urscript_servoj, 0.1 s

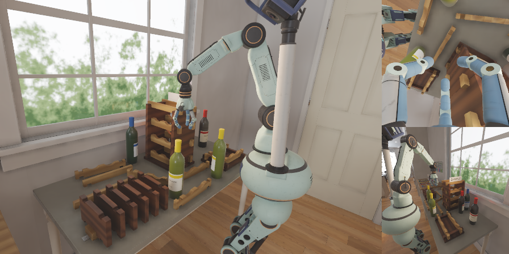R joints -19 12 113 -7 54 40, 386 114 333, -4 -8 -100, 96 -29 -2, 47, tips 0 -32 146, 27 16 147, -28 16 147. Torso joints 303. Base. Camera -82 1073 663, 40 -87 -30, -90 -43 7
servoj([-0.3290, 0.2009, 1.9759, -0.1191, 0.9398, 0.6919])
rq_move(170)
set_thumb([0.000, -0.032, 0.146])
set_index([0.027, 0.016, 0.147])
set_middle([-0.028, 0.016, 0.147])
set_torso([0.303])
set_base([0.000, 0.000, 0.0000])

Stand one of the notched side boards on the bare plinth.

servoj([-0.4130, 0.2930, 1.8903, -0.1227, 0.9039, 0.4739])
set_thumb([0.000, -0.031, 0.147])
